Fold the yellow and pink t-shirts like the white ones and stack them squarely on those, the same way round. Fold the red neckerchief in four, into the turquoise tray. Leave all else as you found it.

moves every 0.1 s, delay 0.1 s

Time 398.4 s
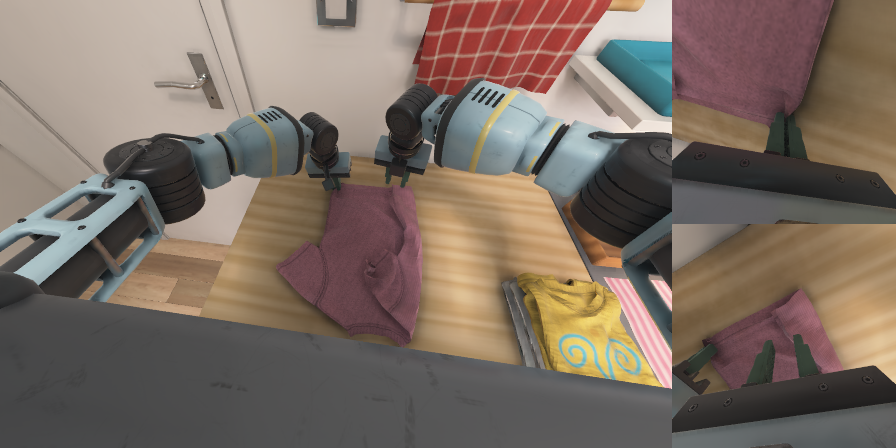C555 R540612359508598517592499460027e587547292 L502632376520596518403517517003e438561312 E508555

R496492472499514507500e522495492
R496494472498514506503
R496496472497514504500
R495500472497514503500
R495502472496514503500
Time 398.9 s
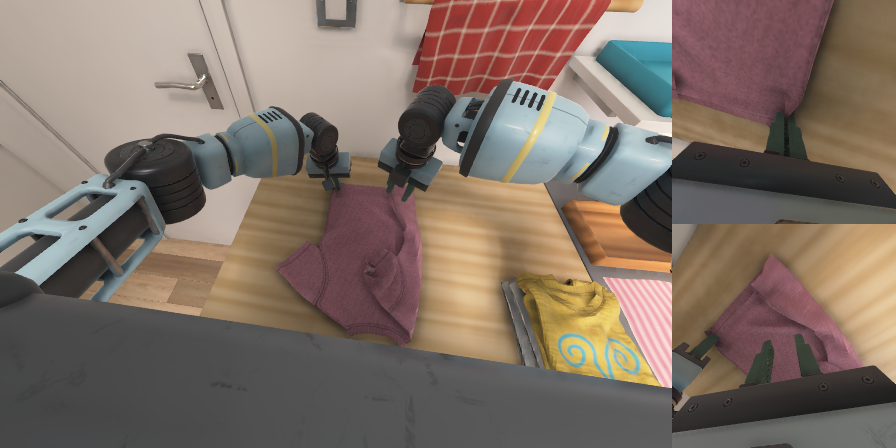C555 R538609344502599514578507437030e596546289 L502632376520596518403517517003e439561312 E508555

R494503470495514503500
R493504468494514502500
R491506466494514502500e504502498
R490507466495514501500
R490507466495513501503
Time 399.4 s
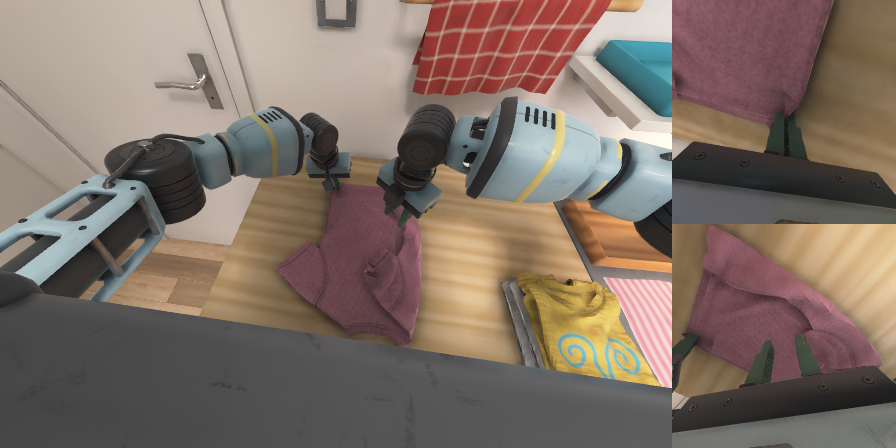C555 R534611327501600505558504419030e600548287 L503632376520596518403517517003e439561312 E508555

R489507465496511501500
R489508464497510501500
R489510464498509500500
R490511467499507500500
R491511470500505500500e499505500
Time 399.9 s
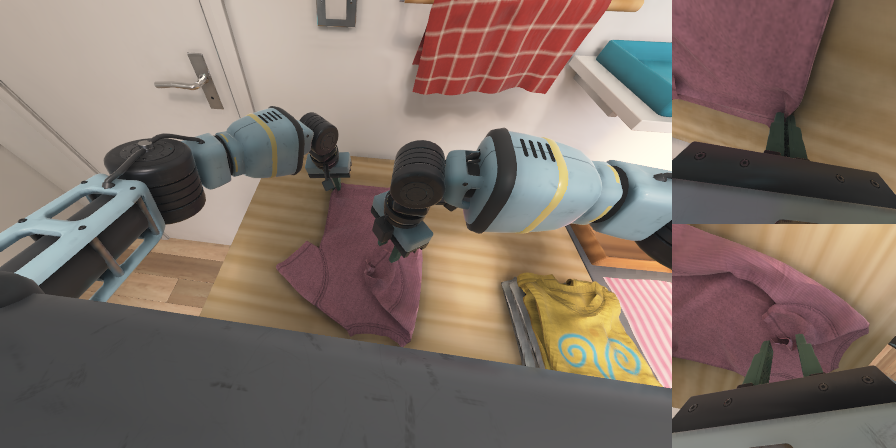C555 R528615310500600500542500409033e601551286 L502632376520596518403517517003e439561312 E508555

R492509476500504500500
R494505485
R497503492
hold
R500501499
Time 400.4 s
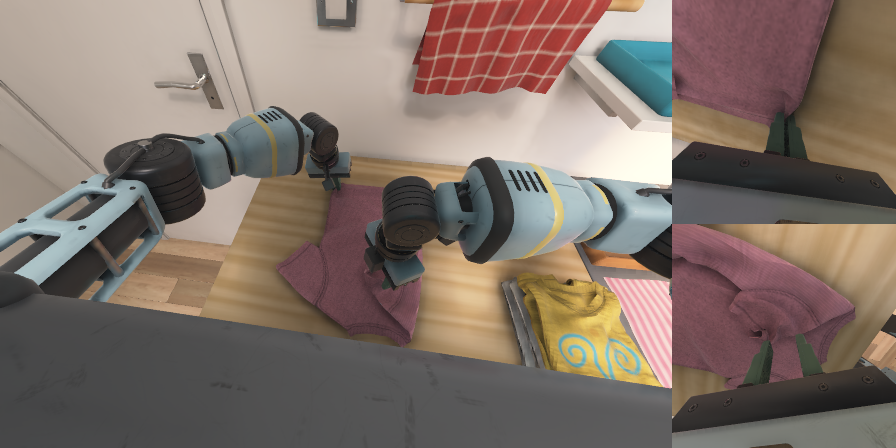C555 R525618299500600500537500407033e600554286 L503632376520596518403517517003e439561312 E508555

hold
R500500500
R500500501
R500500502500498500500
R499500504500494500500
R497500507500491500500
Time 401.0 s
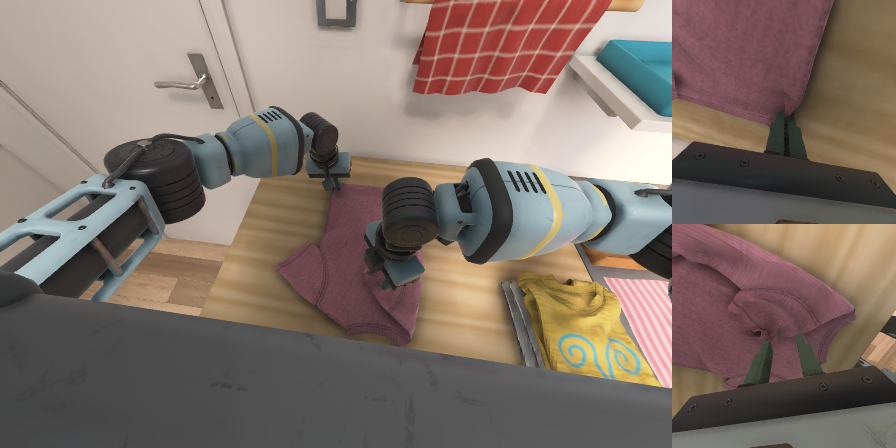C555 R524619300500600500541500409033e599554286 L502632376520596518403517517003e439561312 E508555

R497501509500489500500
R497502510500487500500
R497504510500486500500
R496505510500487500500
R496506510500488500500
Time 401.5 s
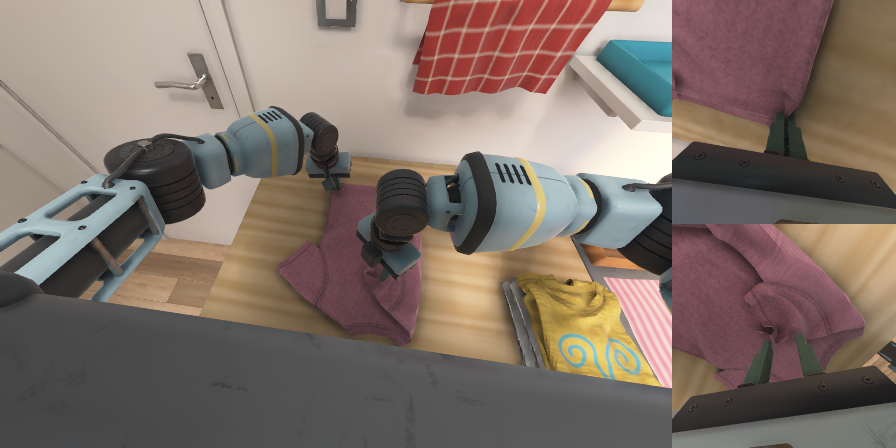C555 R523620305500600500561499420033e597554288 L502632376520596518403517517003e439561312 E508555

R497506510501489500500
R497510510501490500500
R497516510500490500500
R497520508500492500500
R499519504
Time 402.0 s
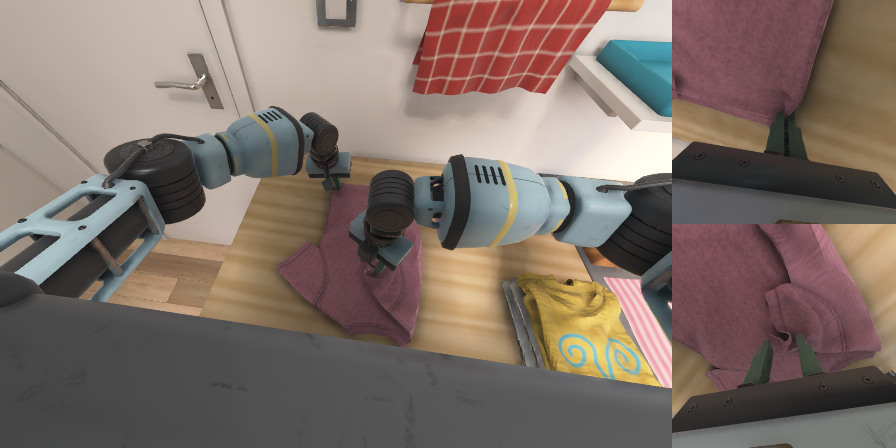C555 R521627310500600500574500433033e593557288 L502632376520596518403517517003e439561312 E508555

R500515501
R500511500
hold
R500502500500500500497
R500501500500500500509
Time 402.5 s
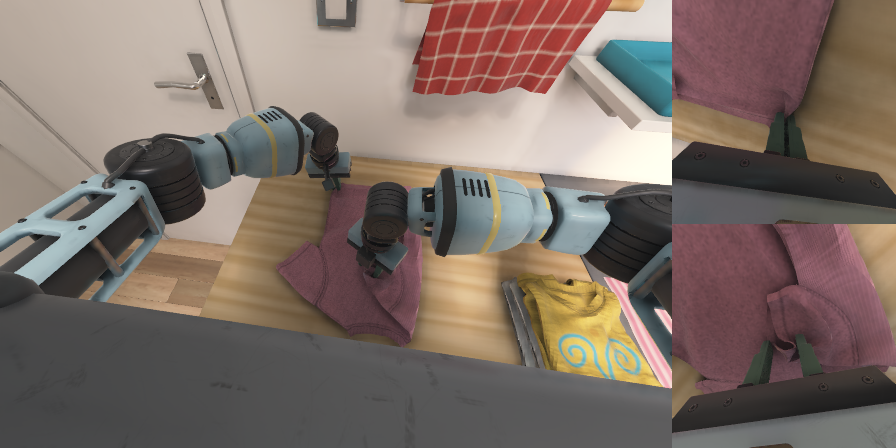C555 R521632310500600500575500434033e593560288 L503632376520596518403517517003e439561312 E508555

hold
hold
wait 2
R500500500500500500493
R500500500500500500490
R500500500500500500492
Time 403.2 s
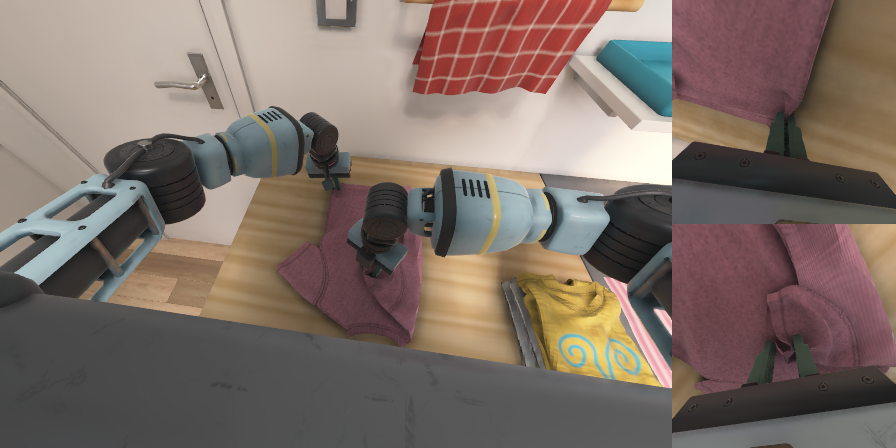C555 R521632310500600500575500434022e592560288 L502632376520596518403517517003e439561312 E508555

hold
hold
R500500500500500500493
hold
hold
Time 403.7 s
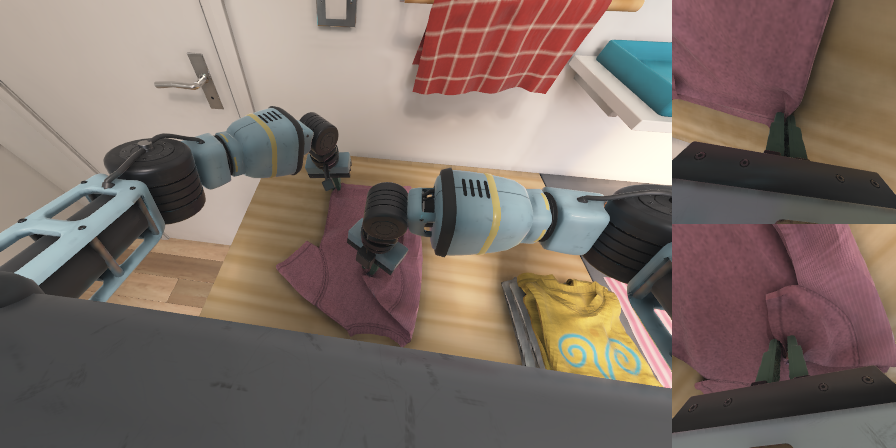C555 R521632310500600500575500434012e592560288 L502632376520596518403517517003e439561312 E508555

hold
R500500500500500500496
hold
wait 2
R500501500500500500495
hold
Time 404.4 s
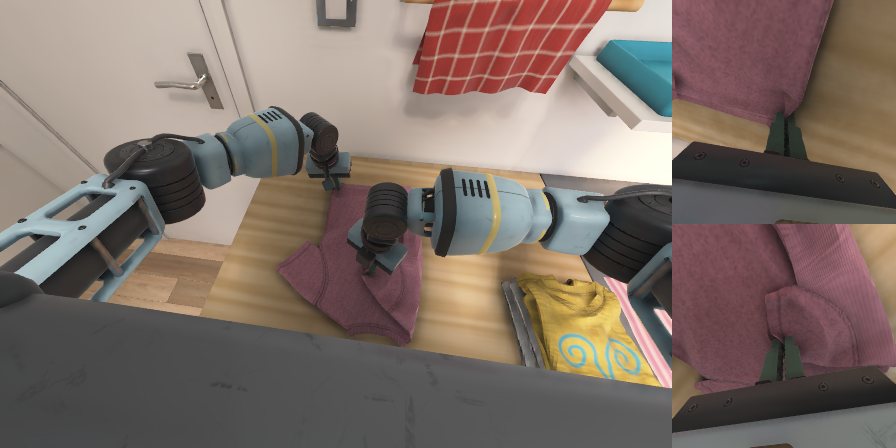C555 R521632310500600500575500434003e592560288 L502632376520596518403517517003e439561312 E508555

R500500500
hold
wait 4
R500498500e500495501
R500494500
R499489499500500499500
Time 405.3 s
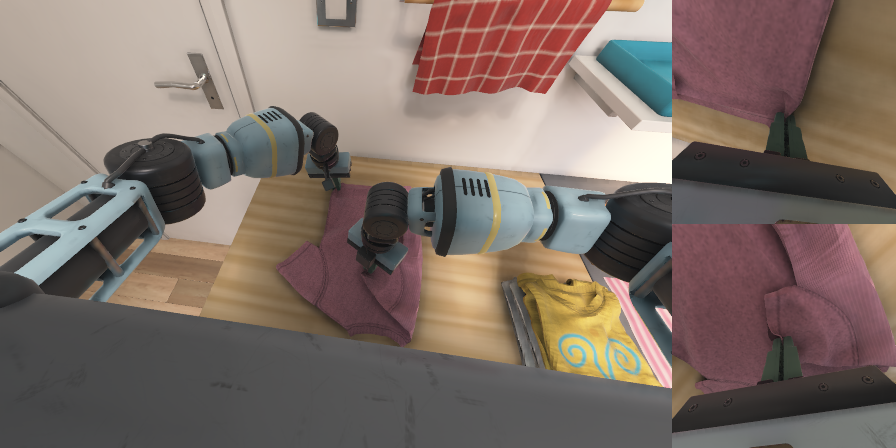C555 R521631310500600500575500434003e592558288 L502632376520596518403517517003e439561312 E508555

R498485498499500498500
R495485497499500496500
R493488495499499495500
R489491492499496492500
R486495490498493490500
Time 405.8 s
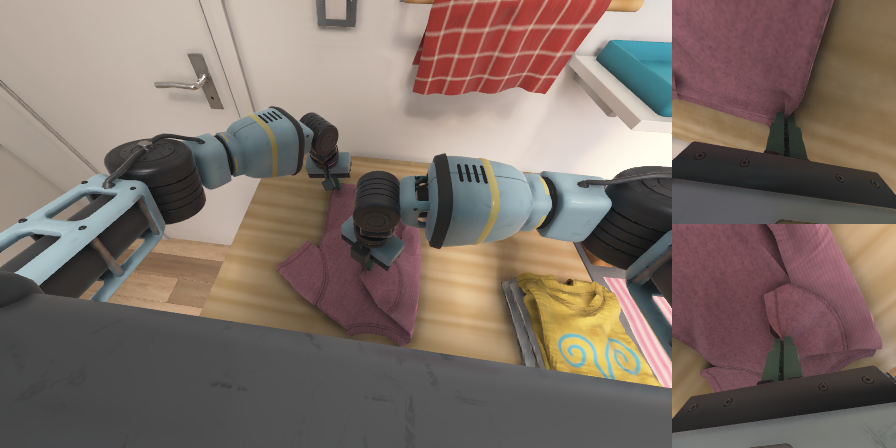C555 R518624308508600499576493436003e587554291 L502632376520596518403517517003e439561312 E508555

R484499489497493490500
R485502490497494491500
R488507492498495492500
R491510493499496494500
R494509495499498497500
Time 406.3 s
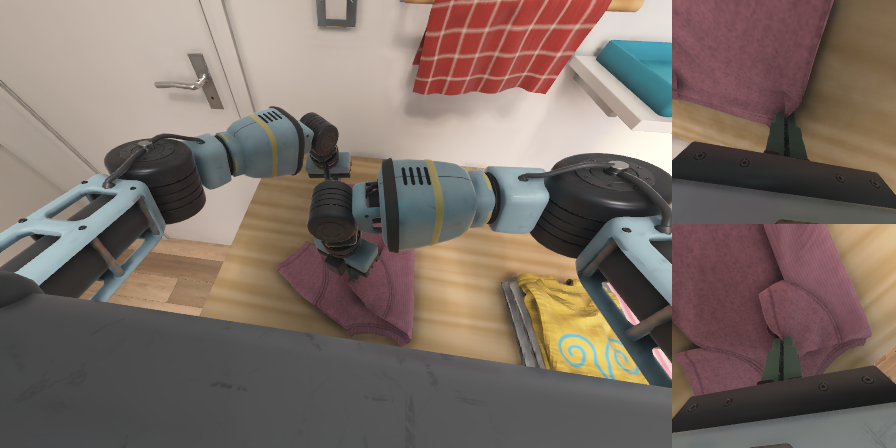C555 R511626304523597497580479444003e574554295 L503632376520596518403517517003e439561312 E508555

R496506498
R498504499499500499500
hold
hold
hold
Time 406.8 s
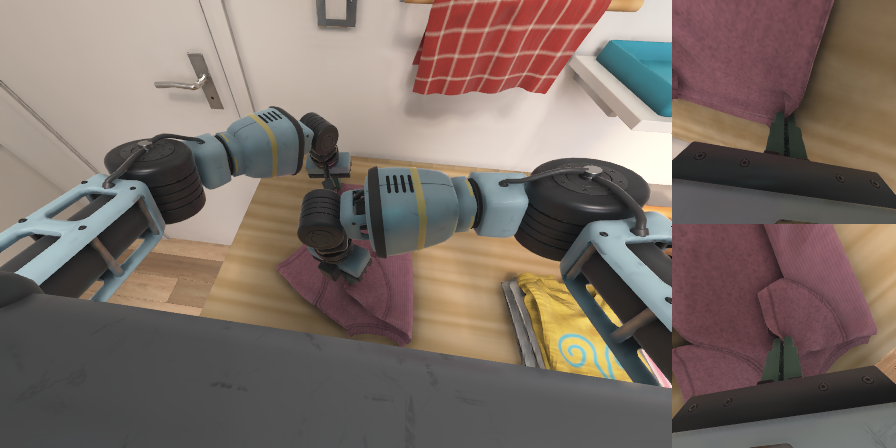C555 R510628303526597496580476445003e569556295 L503632376520596518403517517003e439561312 E508555

R501501499500500499500
R502502499500500498500
R504504498500500497500
R505505496499500496500
R507504496
R508503497
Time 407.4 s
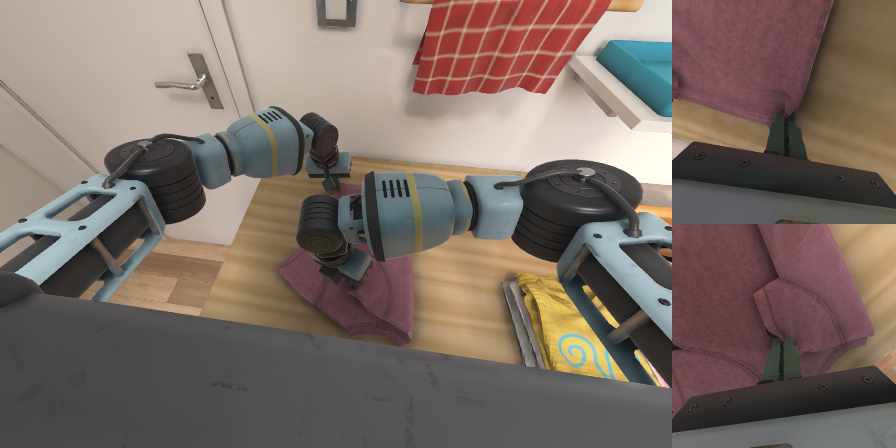C555 R512630301530595495579472445003e569557295 L503632376520596518403517517003e439561312 E508555

R507502498
R504501498
hold
R500500500
hold
hold
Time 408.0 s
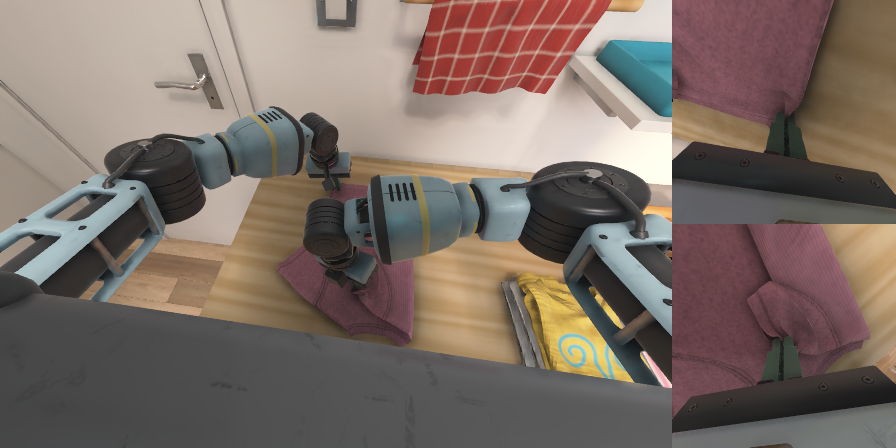C555 R514631300530595495579472445003e571557295 L502632376520596518403517517003e439561312 E508555

R496499502
R492498503500500500510
R492497503500500500508
R493495502500500500515
R492487502501499503500e498490502
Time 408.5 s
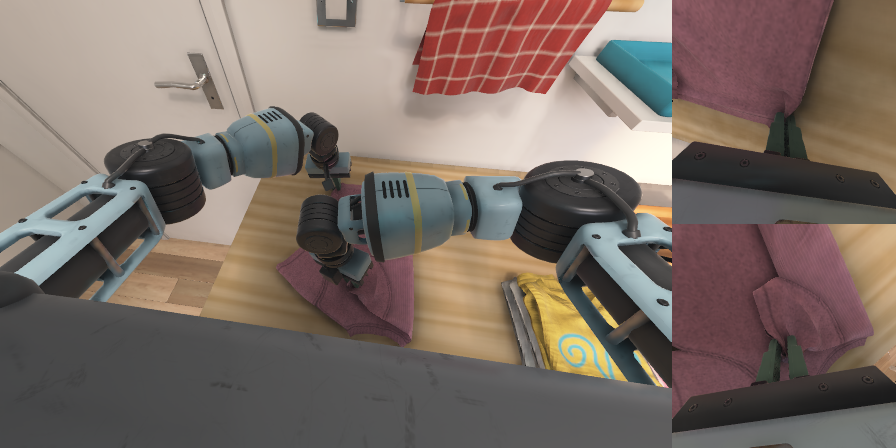C555 R511630302530595495579472445011e568557295 L503632376520596518403517517003e439561312 E508555

R490479502501498506519
R485477504501498508500
R480480504500498509504
R473483505500497510500
R469485507501497510500
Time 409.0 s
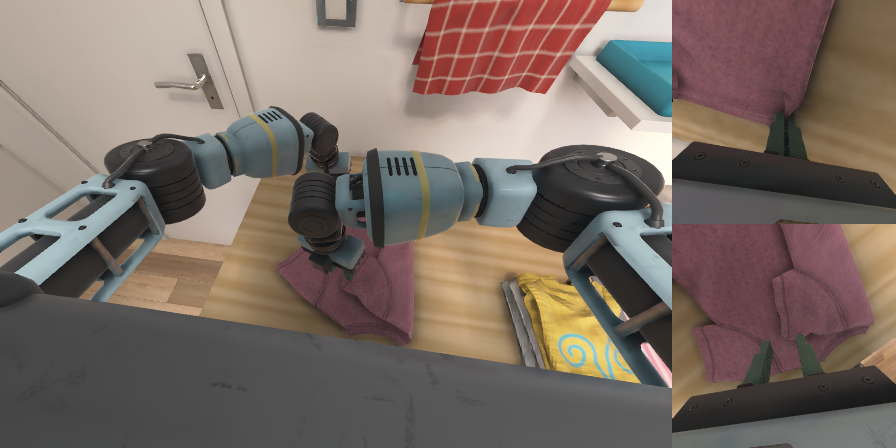C555 R503619303518598497584483448034e568552296 L502632376520596518403517517003e439561312 E508555

R466489507501497509500
R466493508501497509500
R467497507501497507500
R469502507501496506503e479501500
R470508507501496505500
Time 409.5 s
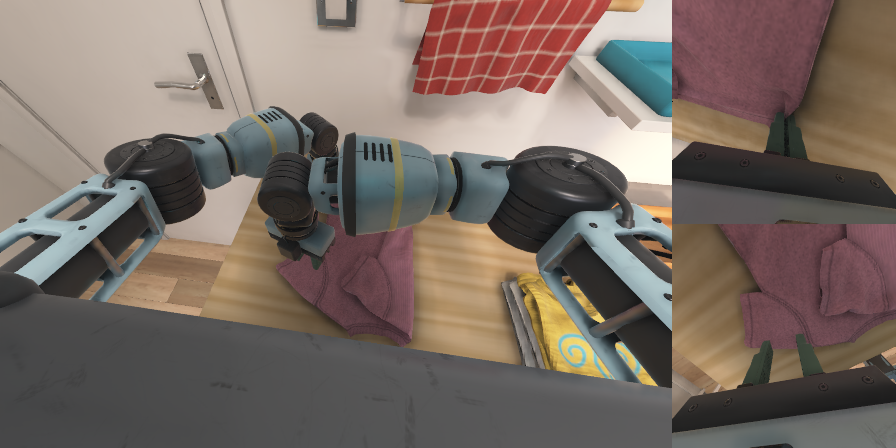C555 R483616308502600499589498454037e558553296 L503632376520596518403517517003e439561312 E508555

R472513507501496504500 L500500500
R475517505501496503500
R479518505501497502500
R485515504500498502500
R491509502500498501500
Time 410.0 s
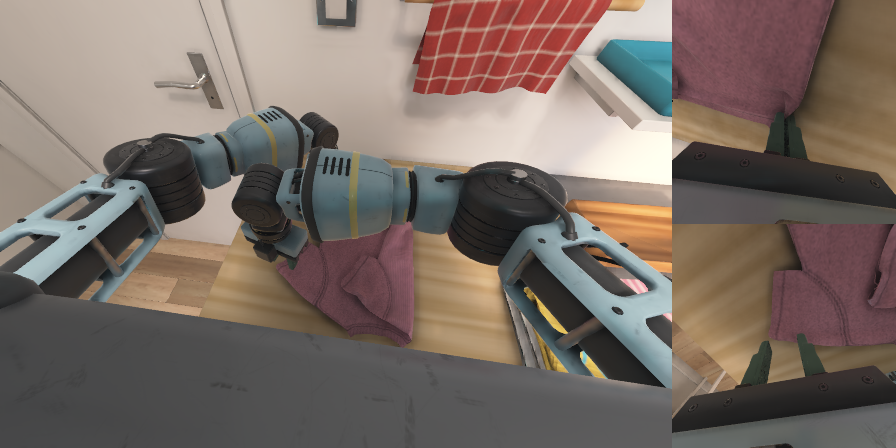C555 R471623311497600500591503459037e547558294 L503632376520596518403517517003e439561312 E508555

R496504501
hold
hold
R499501500500498500500
R498502500500496499497
R496505500500492497500
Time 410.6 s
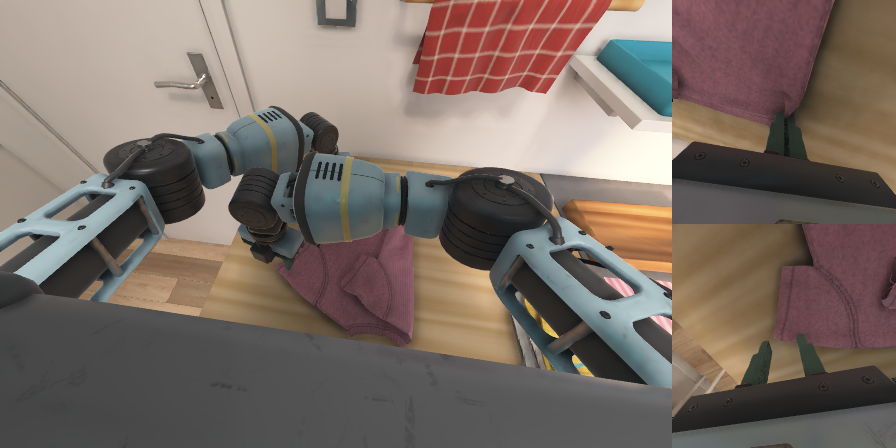C555 R470625311497600500592503461037e546558293 L503632376520596518403517517003e439561312 E508555

R495508500500489496500
R495510499500489496500
R497508500500492498500
R499504500
hold
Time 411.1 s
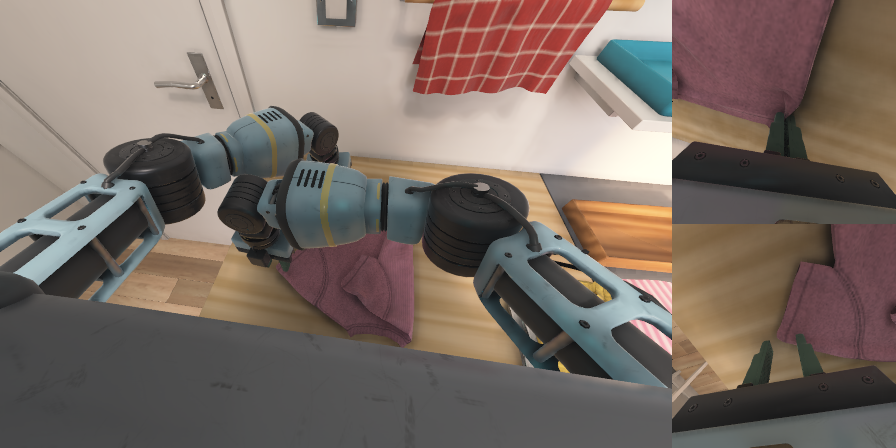C555 R468629311502600500597498477034e540560292 L503632376520596518403517517003e439561312 E508555

hold
hold
hold
R502500499 L503500500 B500502500
R506500499 L506500499 B500505500
R509500499500500499500 L508500498 B501509499
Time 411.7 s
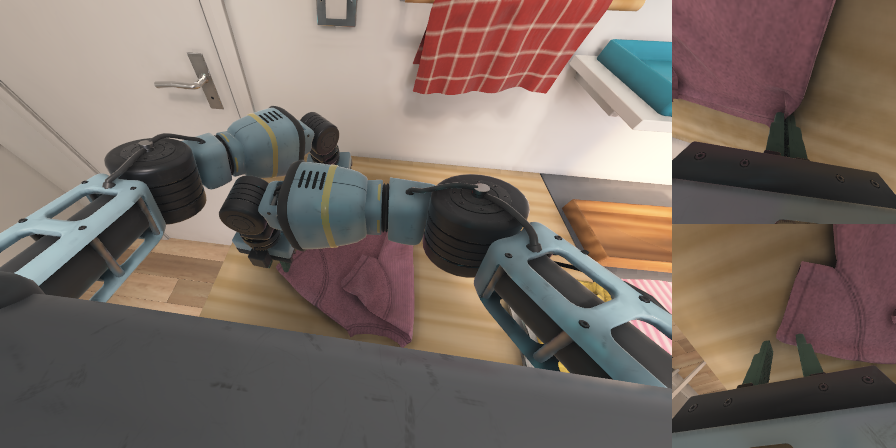C555 R469629311502600500597498478034e541560292 L504632376520596518403517517003e439561312 E508555

R510500498 L509501498 B501512499
R510501497 L510501498 B501513499
R510501498 L510500498500499500500 B500512499
R509500498 L509499498 B500509499
R507499499 L506500499 B500506500
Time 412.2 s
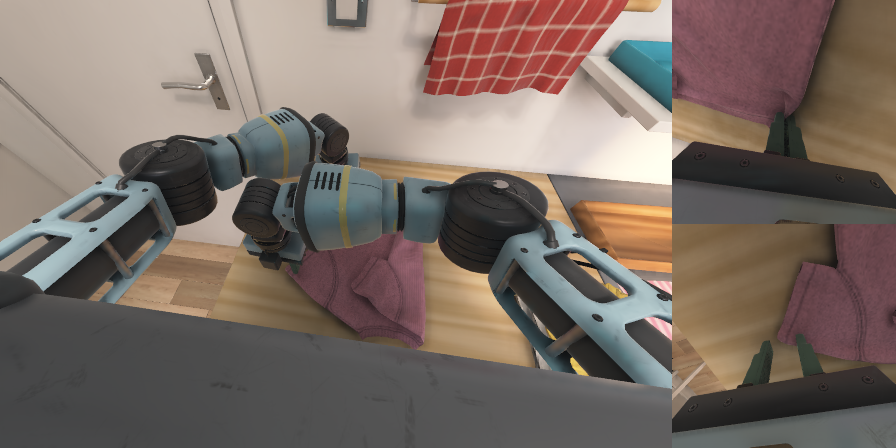C555 R474629309503600500597497477034e546560293 L509632375520596518403517516003e444561312 E508555

hold
hold
hold
R500500499
hold
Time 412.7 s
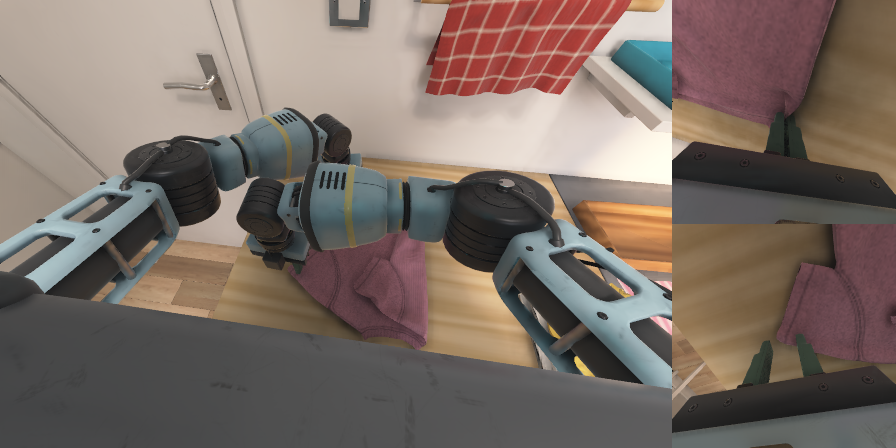C555 R475629309503600500597497477034e547560293 L509632375520596518403517516003e444561312 E508555

L500500500
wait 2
R500502500500499500500 L500500500
R499505500500498499500
R499510501500496499500
R499513501499495499500
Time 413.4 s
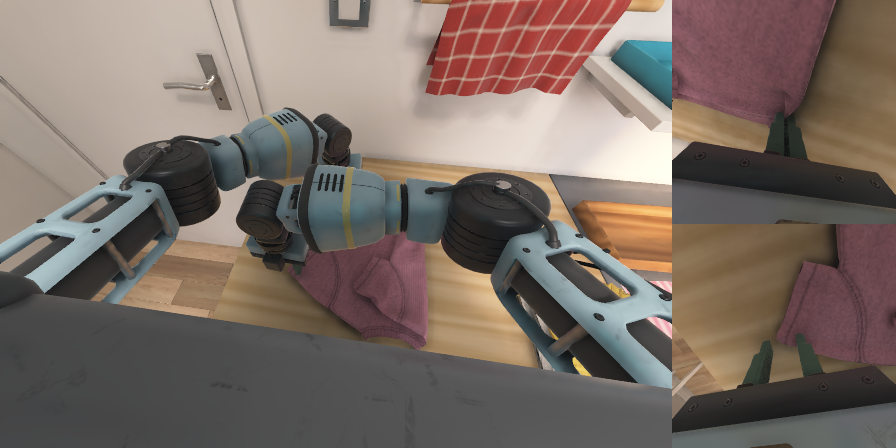C555 R475631309504600500598496481034e546561293 L510632375520596518403517516003e445561312 E508555

R499511501499496499500
R499506500500497499500
R500503500
hold
hold
R500501500500500500496
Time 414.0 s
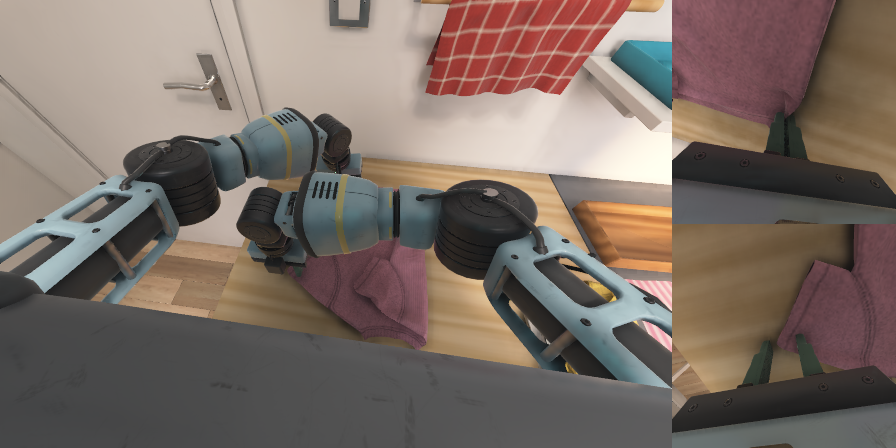C555 R474634310505600499599495485034e544562292 L510632375520596518403517516003e444561312 E508555

R501501500500500500492
R502501500
R503501500500500500495
hold
R502501500500500500496
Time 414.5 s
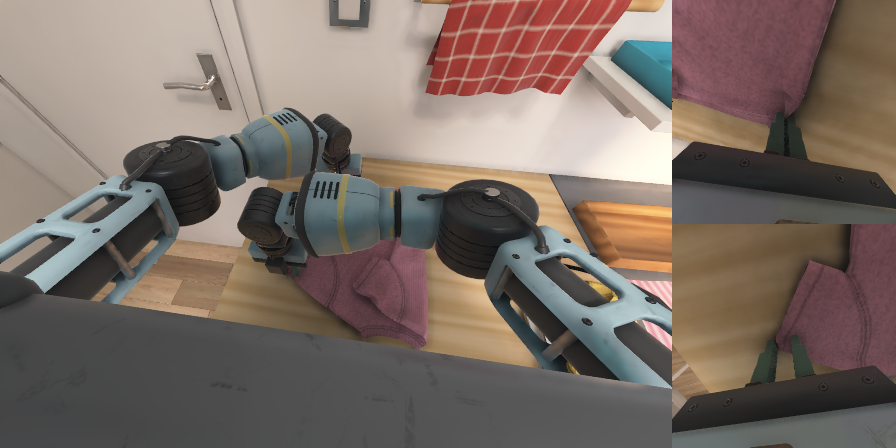C555 R475634309505600499599495485021e545562292 L510632375520596518403517516003e445561312 E508555

R503501500
R503502500500500500496
R503501500
R503501500500500500497
hold
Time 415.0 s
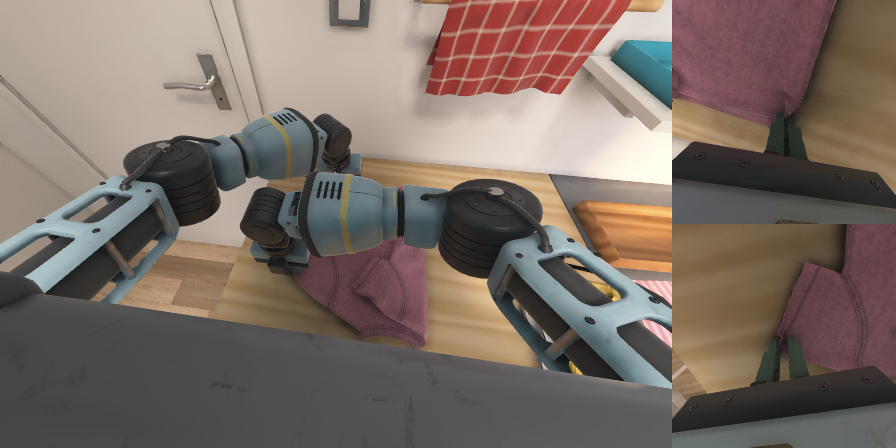C555 R476634309505600499599494486009e547562293 L510632375520596518403517516003e445561312 E508555

R502502500500500500497
R503502500
hold
R503502500
R503502500
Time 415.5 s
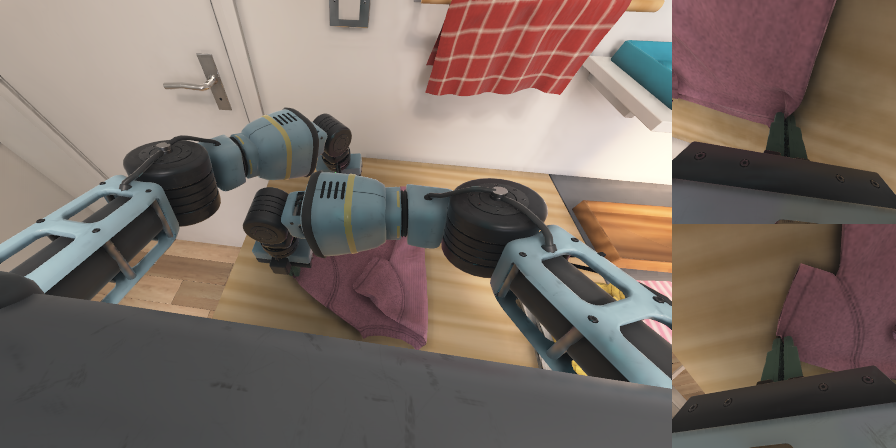C555 R477634309505600499599495486003e548562293 L510632375520596518403517516003e445561312 E508555

hold
hold
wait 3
R502498500500501501500 L500499500
R503493500 L500498500501500501500
R504485500500500503495 L501496500501500502500
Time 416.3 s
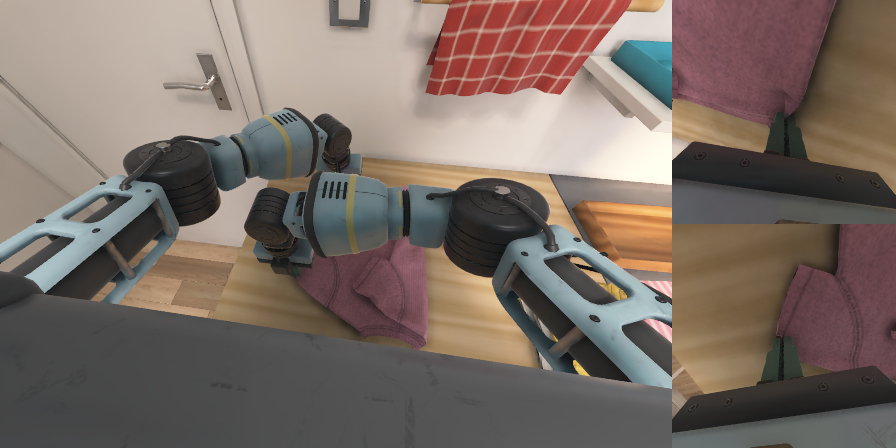C555 R478634309505600499599495486003e549562293 L510632374520596518403517516003e445561312 E508555

R505478499501499504500 L502494500502500503500
R508474499501500505500 L503493500502499503500
R510473498501500506500e524486504 L504493499502499503500
R514473498500500506500e528486504 L505493499503499503500
R517475497500500506500e530488502 L506492500503499503500
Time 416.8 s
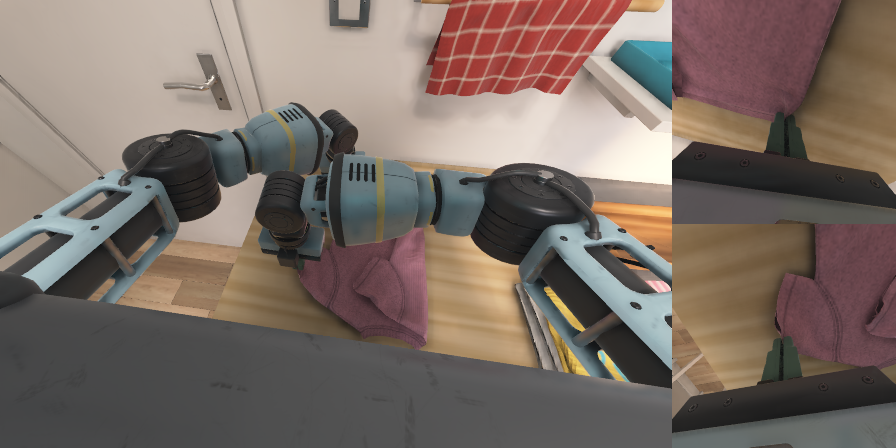C555 R482621308496600501599504486002e561555295 L511628374515596523402511516003e446558312 E508555

R520477497501500506500 L506494499502500504500
R523478497501500506500 L508492500502500504500
R526483496500500505500 L509495498502499503500
R527485496500500505500 L509494499503499503500
R528487496501500505500 L509495499503500503500
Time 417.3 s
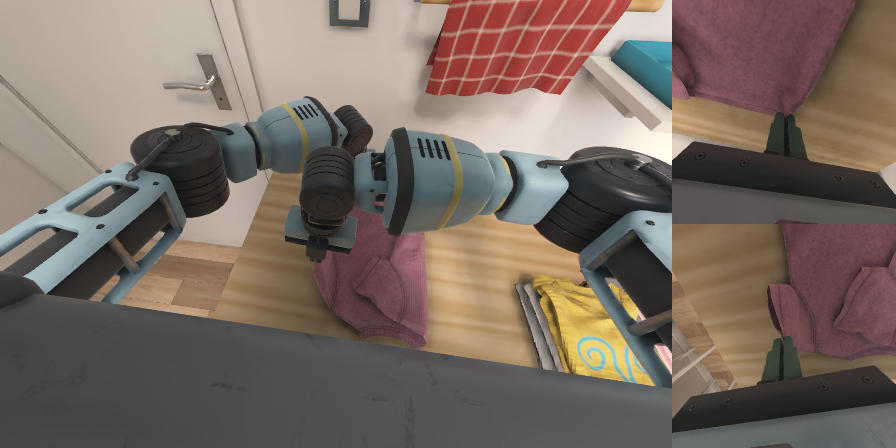C555 R493610307486599502598514485002e576552294 L514625374509596527401505515003e450556312 E508555

R529488495501500505500 L509496499502500503500
R530492495500500506500 L510497499502499503500
R531496495500500506500 L510498499502499503500
R531500496501500505500 L511500498502500503500
R531502496501499505500e538502478 L510500499503500504500
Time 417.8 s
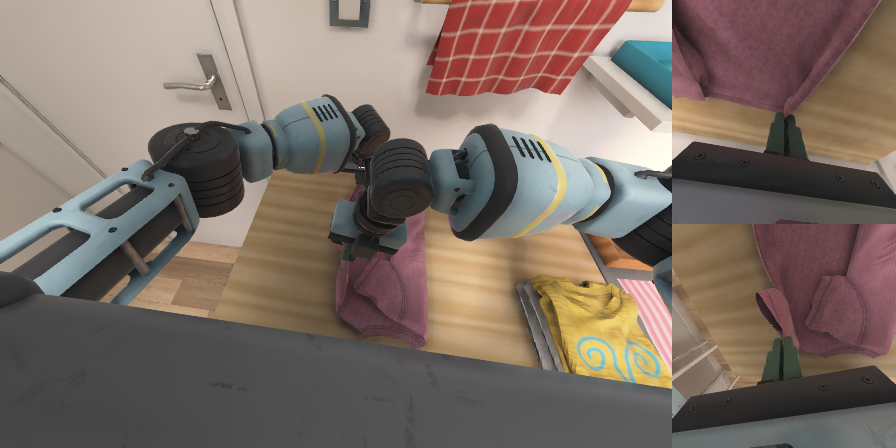C555 R510605304475597504596525486002e601552285 L520623373503595531401498514003e459555310 E508555

R531504495501500506500e537502476 L510500499503499504500
R531506495501500506500 L510500499503499503500
R530510495500500506500 L510502498503499504500
R528512497501500507500 L509502499503499504500
R525518497501500507500 L509505499502500504500
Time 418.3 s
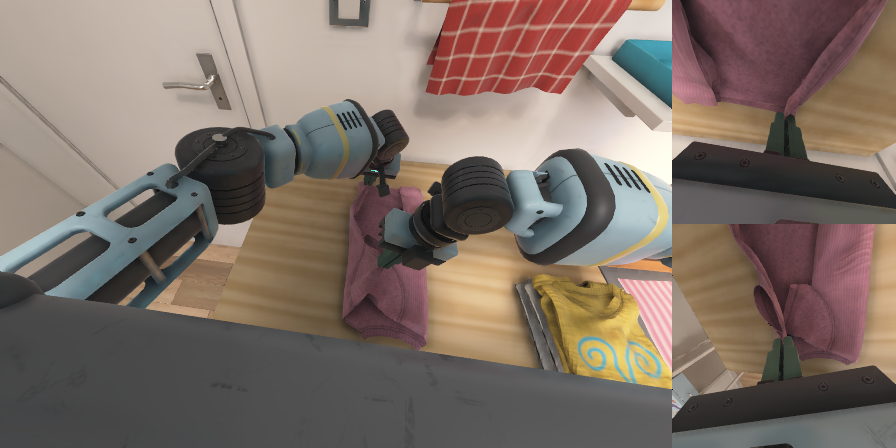C555 R525607301466594505593535486002e617554274 L525623373497593536401491513003e466555308 E508555

R523522497501500506500 L507506499502500503500
R518524497 L506505499502500502500
R514526498 L504506500
R510526499 L503507500
R507524500 L502507500
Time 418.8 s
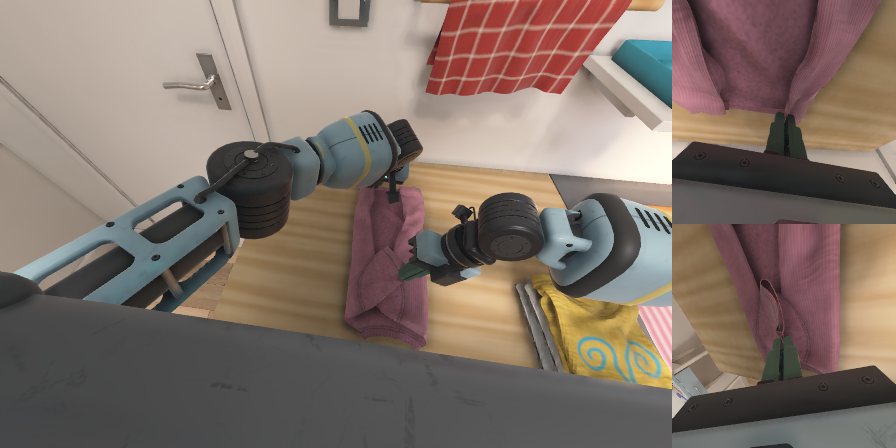C555 R536619299458591506590542487002e627560261 L529625372492592539402486512003e474557303 E508555

R504517500 L502504500
R502511500 L501503500
R500505500
hold
hold
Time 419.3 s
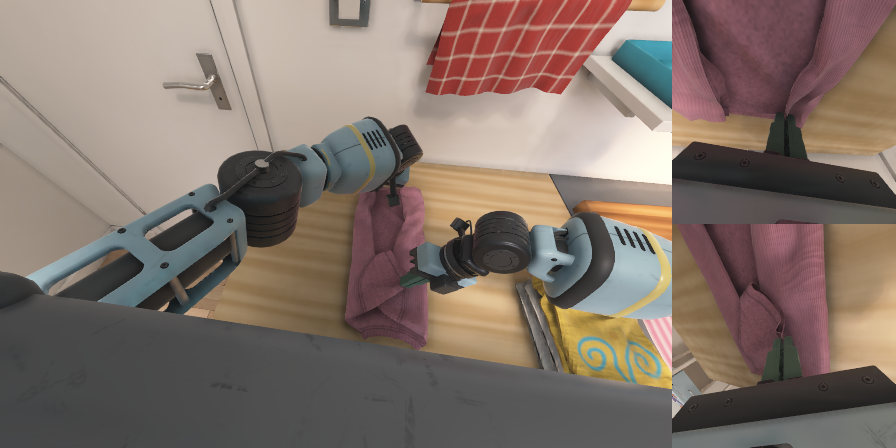C555 R538627299458591506590542487002e627564259 L529628372492592539402487512003e476559302 E508555

hold
R502501499 L502500500
R503502499 L503501499
hold
R501500500
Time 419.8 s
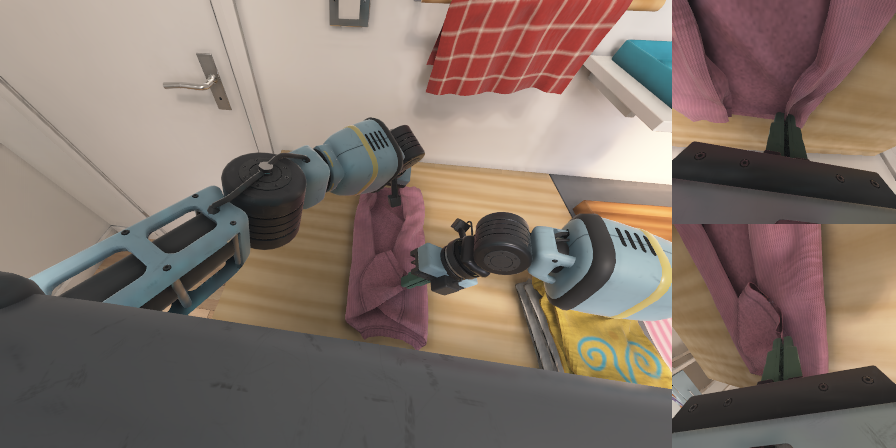C555 R539628299458591506590542487002e627564258 L530628372492592539402487512003e478559301 E508555

hold
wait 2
B500495500
B500488500
B500480499
B500473499
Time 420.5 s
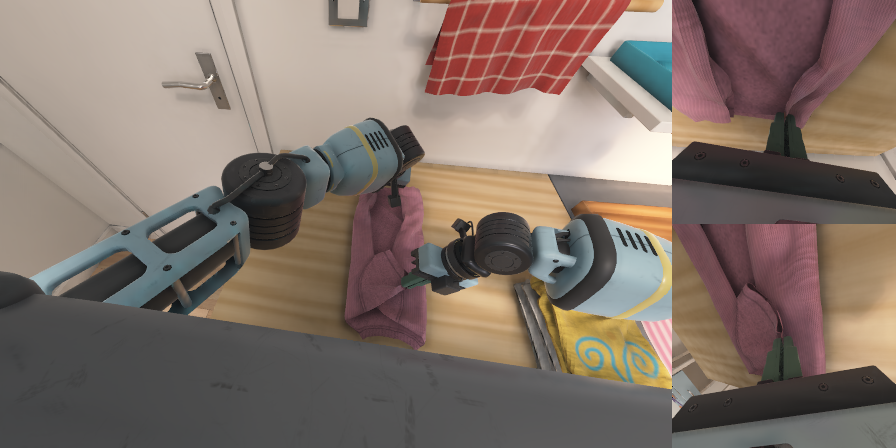C555 R539627299459591506590542487002e630564257 L530628372492592539402487512003e480559301 E508555

B499470499
B499470499
B500474499
B500480500
B500487500
